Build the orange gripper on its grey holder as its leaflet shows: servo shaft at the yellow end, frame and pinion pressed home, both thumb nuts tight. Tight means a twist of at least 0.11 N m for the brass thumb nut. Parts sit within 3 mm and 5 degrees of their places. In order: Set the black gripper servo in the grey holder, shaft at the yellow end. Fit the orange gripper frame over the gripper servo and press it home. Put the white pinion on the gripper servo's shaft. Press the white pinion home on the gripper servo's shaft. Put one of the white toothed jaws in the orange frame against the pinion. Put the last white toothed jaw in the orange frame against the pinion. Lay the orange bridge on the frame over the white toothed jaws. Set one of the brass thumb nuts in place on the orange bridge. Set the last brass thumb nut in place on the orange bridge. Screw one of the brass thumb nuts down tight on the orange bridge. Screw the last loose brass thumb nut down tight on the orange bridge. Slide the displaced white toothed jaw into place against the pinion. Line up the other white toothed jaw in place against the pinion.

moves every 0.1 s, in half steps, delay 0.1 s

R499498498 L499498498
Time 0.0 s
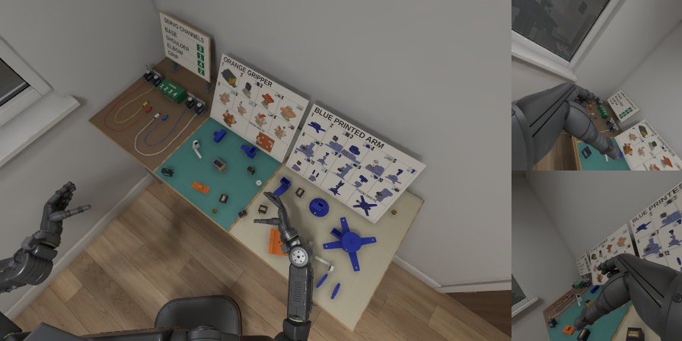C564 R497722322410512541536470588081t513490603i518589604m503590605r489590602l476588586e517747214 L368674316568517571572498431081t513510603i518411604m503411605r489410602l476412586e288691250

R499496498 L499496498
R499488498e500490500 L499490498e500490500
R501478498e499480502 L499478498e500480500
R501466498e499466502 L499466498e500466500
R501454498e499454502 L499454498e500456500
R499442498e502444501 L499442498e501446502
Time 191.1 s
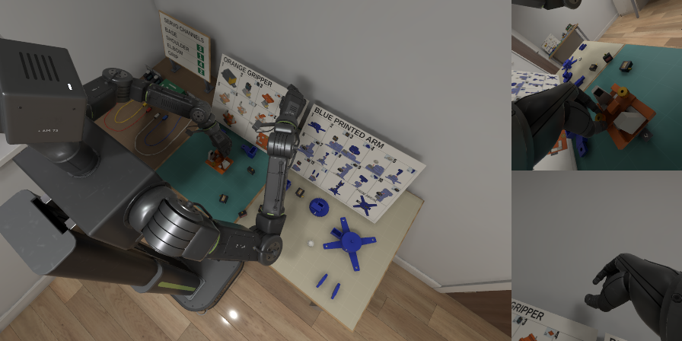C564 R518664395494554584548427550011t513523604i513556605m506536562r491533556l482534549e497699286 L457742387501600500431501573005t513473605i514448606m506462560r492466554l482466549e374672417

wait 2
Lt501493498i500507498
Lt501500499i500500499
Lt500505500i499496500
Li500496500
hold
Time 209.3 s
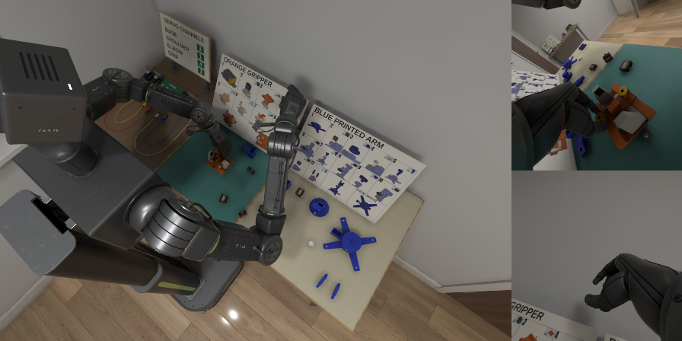C564 R518664395494554584548427550011t513523604i513556605m506536562r491533556l482534549e497699286 L457742387501600500431501573004t513472605i513448606m505463562r491465556l482466550e374672417

Lt498491498i504510497
Lt497490498
Lt497489498i504511497
hold
Lt500488498i502511497
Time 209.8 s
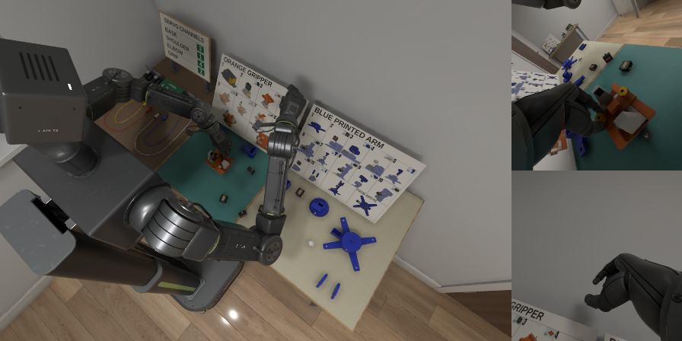C564 R518664395494554584548427550011t513523604i513556605m506536562r491533556l482534549e497699286 L457742387501600500431501573003t508472605i518449606m505463562r491465556l482466550e374672417

Lt501489498
Lt497499500i503501500
Lt495502500i504498500
Li504497500
Lt499504500i500495500
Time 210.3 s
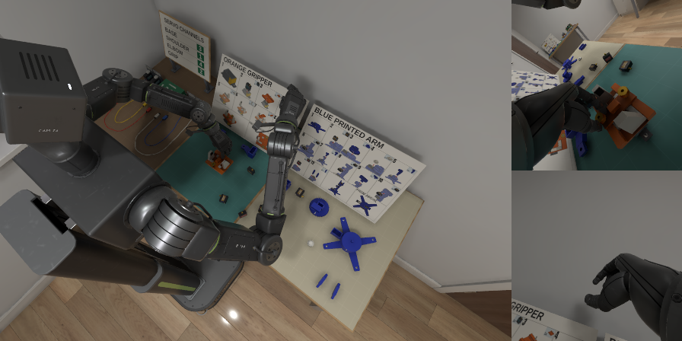C564 R518664395494554584548427550011t513523604i513556605m506536562r491533556l482534549e497699286 L457742387501600500431501573000t502470605i524451606m505463562r491465556l482466550e374672417

Lt506506500i494494500
Lt511507500i489494500
Lt512505500i489496500
Lt508500499i493501499
Lt504493499i498507499
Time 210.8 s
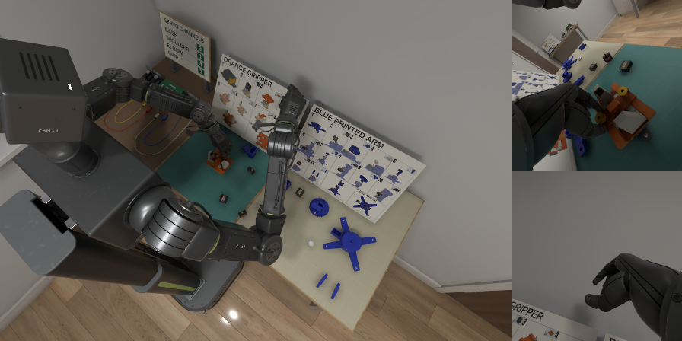C564 R518664395494554584548427550011t513523604i513556605m506536562r491533556l482534549e497699286 L457742387501600500431501573011t510477605i516444606m505463562r491465556l482466550e374672417

Lt502489498i501512498
Lt499490498i502511498
Lt498492498
Lt498492498
Lt497491498i502510498
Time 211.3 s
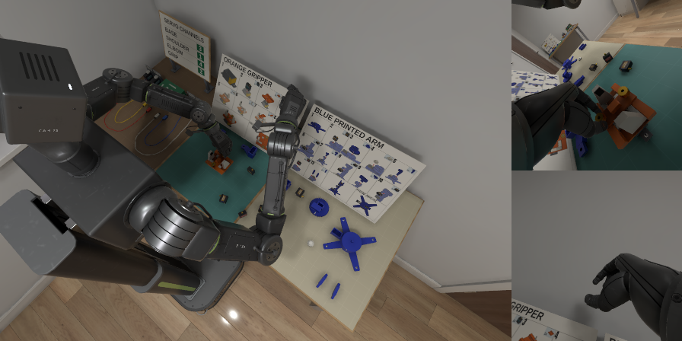C564 R518664395494554584548427550011t513523604i513556605m506536562r491533556l482534549e497699286 L457742387501600500431501573005t513473605i514448606m505463562r491465556l482466550e374672417

Lt498490498i503510498
Lt497489498i503510497
Lt498489498i503511497
Lt499488498i502511497
hold
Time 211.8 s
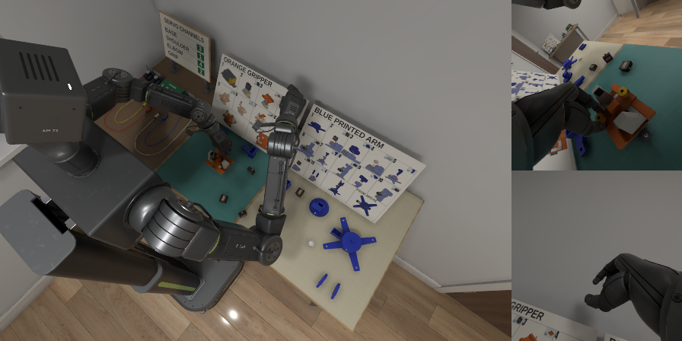C564 R518664395494554584548427550011t513523604i513556605m506536562r491533556l482534549e497699286 L457742387501600500431501573002t507471605i518450606m505463562r491465556l482466550e374672417

Lt497498500i502502500
Lt496501500i503499500
Lt495502500i505498500
Lt498503500i502496500
Lt504505500i497494500
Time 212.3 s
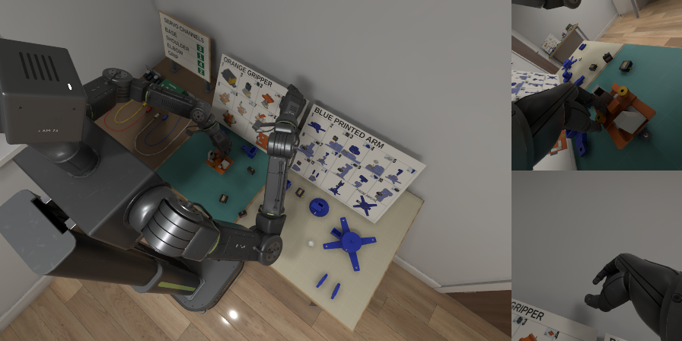C564 R518664395494554584548427550011t513523604i513556605m506536562r491533556l482534549e497699286 L457742387501600500431501573001t500470605i524451606m505463562r491465556l482466550e374672417

Lt510506500i491493500
Lt512506500i488495500
Lt509502499i491499499
Lt505496499i496505499
Lt502490498i500510498
